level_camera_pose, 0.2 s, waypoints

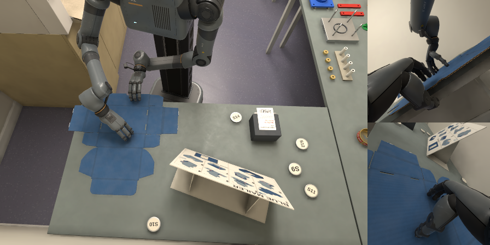R -308 1002 426, 2 100 -1, 77 -2 -63, 85, tips 17 -5 124, 28 97 125, 6 97 124, -17 97 121. L -269 1017 610, -3 67 -75, 3 75 67, 56, tips 17 -11 123, 27 -83 124, 6 -83 125, -16 -83 121. Base. Camera 1020, -1 91 41, 100 1 0
R423751357502600499577498437085t500500500i500500500m500500500r500500500 L433754403497567425503575567056t500500500i500500500m500500500r500500500 B500500500

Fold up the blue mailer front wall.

R423754357501600500577499436085t500501500m500501501 L433748399497567426503575567056 B500500499
